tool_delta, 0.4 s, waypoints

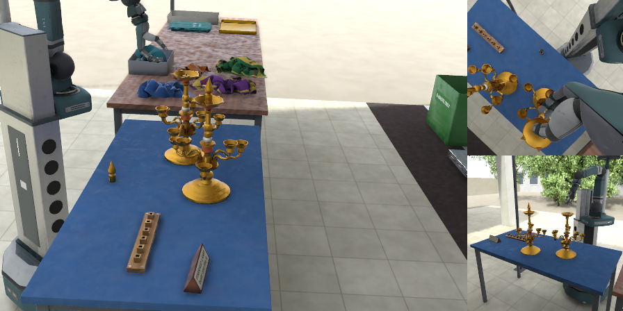R -245 488 1921, 86 50 -9, -50 86 -6, 22, tips 15 28 124, 22 65 125, 4 66 125. Base. Camera 931, 2 42 91, 100 -4 0

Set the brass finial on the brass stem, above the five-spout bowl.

R499500500500500500501t500500500m500501500 B500500447
